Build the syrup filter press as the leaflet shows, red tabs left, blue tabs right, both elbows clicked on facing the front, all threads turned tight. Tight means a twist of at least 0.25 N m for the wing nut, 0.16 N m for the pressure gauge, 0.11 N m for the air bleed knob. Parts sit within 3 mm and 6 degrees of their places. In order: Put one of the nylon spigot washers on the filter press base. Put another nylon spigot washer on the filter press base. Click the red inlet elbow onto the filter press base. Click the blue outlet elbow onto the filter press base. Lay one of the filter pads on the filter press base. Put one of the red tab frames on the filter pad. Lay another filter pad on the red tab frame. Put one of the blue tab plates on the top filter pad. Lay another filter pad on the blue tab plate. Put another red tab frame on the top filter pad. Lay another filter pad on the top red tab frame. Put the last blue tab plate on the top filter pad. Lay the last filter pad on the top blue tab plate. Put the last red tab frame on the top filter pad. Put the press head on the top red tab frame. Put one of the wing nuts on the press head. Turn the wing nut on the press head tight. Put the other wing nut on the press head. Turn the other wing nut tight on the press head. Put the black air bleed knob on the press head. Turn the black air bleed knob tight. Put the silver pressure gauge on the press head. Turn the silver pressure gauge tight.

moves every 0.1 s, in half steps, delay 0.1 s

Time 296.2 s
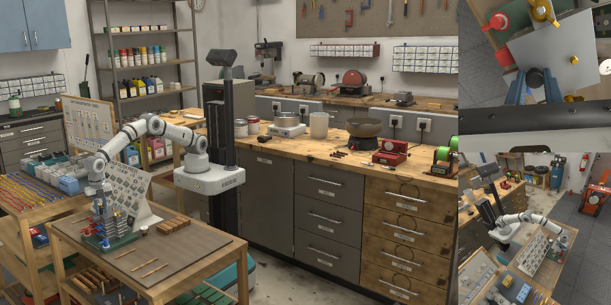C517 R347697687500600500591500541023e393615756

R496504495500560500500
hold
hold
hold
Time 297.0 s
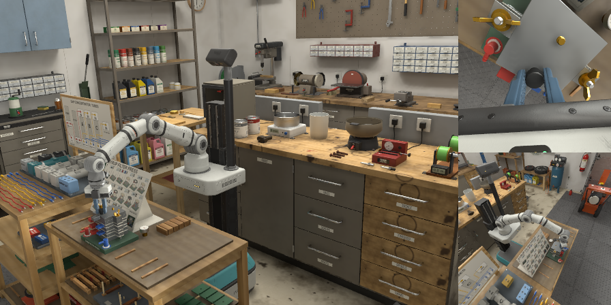C517 R347697687500600500599500487024e393615756

hold
hold
R496504495501504498533
hold
hold
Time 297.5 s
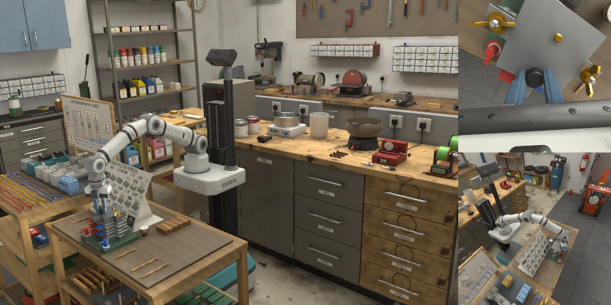C517 R347697686500600500599501484024e393616756

R496502495500502500500
hold
hold
hold
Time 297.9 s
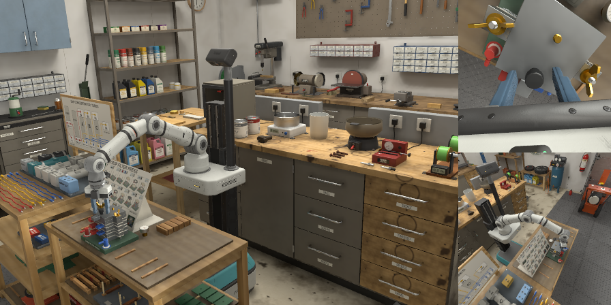C517 R347697687499600500598501483056e393615756

hold
R495490494
R495466494
R509456504500498500500
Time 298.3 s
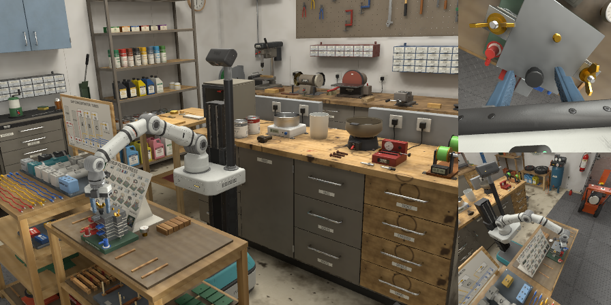C517 R347694687500600501598501482056e393614757

R535464526500496500500
R561480548500494500500
R577496560500492500500
R586512562501492498500
